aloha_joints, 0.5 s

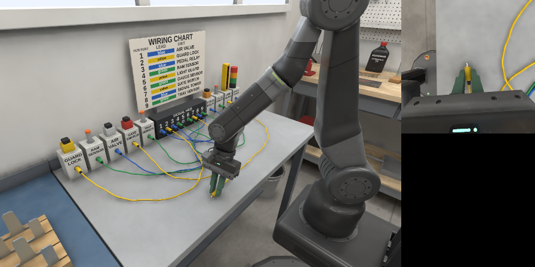R joints -34 27 113 24 35 -82, 356 191 14, -3 26 -97, 99 13 0, 12. Torso joints 420. Base. Camera 16 627 556, 59 -63 -51, -72 -69 1
[-0.596, 0.478, 1.969, 0.413, 0.616, -1.434, 0.11, 0.420, 0.000, 0.000, 0.000]

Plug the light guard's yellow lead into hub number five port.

[-0.606, 0.423, 1.972, 0.377, 0.647, -1.326, 0.00, 0.420, 0.000, 0.000, 0.000]
